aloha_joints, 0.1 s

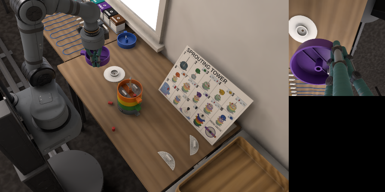R joints -75 75 2 121 -17 66 19, 362 156 203, 1 1 -100, -60 -80 -1, 8. Torso joints 713. Base. Camera -21 -618 1092, 41 44 -80, 79 -61 8
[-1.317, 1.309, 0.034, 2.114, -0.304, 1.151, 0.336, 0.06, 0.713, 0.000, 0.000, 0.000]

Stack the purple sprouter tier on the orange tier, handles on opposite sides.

[-1.214, 1.347, -0.022, 2.049, -0.363, 1.314, 0.310, 0.00, 0.713, 0.000, 0.000, 0.000]
